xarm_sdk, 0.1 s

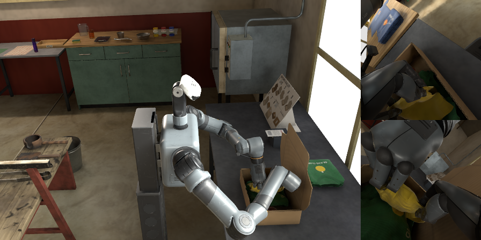R 531 18 94, 12 35 -93, -4 94 34, 0, tips 15 34 124, 24 49 124, 6 51 126, -13 48 121. L 415 8 97, 12 34 -93, -5 94 33, 0, tips 15 -36 124, 24 -51 125, 6 -52 125, -13 -48 121. Base. Camera 91 -1305 1210, -3 87 -48, 100 1 -4
right.set_servo_cartesian([530.6, 17.7, 94.3, 159.7, 7.1, 179.9])
right.set_gripper_position(0)
right.move_thumb(15.0, 34.1, 123.7)
right.move_index(23.6, 48.5, 124.3)
right.move_middle(5.6, 51.0, 126.1)
right.move_ring(-12.6, 48.1, 121.4)
left.set_servo_cartesian([415.2, 8.2, 97.3, 160.4, 7.4, -179.8])
left.set_gripper_position(0)
left.move_thumb(15.3, -35.5, 124.1)
left.move_index(23.8, -50.6, 125.0)
left.move_middle(5.6, -51.6, 125.5)
left.move_ring(-12.6, -47.8, 121.1)
base.move(0.0, 0.0, 0.0)

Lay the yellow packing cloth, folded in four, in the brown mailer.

right.set_servo_cartesian([530.9, 8.2, 86.3, 158.2, 6.9, 179.7])
right.move_thumb(21.1, 69.6, 107.4)
right.move_index(21.7, 28.3, 114.6)
right.move_middle(5.6, 37.5, 119.3)
right.move_ring(-12.9, 48.4, 120.9)
left.set_servo_cartesian([414.9, -2.6, 87.3, 158.8, 7.2, -179.5])
left.move_thumb(21.1, -70.8, 107.3)
left.move_index(21.8, -29.4, 115.2)
left.move_middle(5.6, -40.2, 119.1)
left.move_ring(-13.1, -47.6, 121.1)
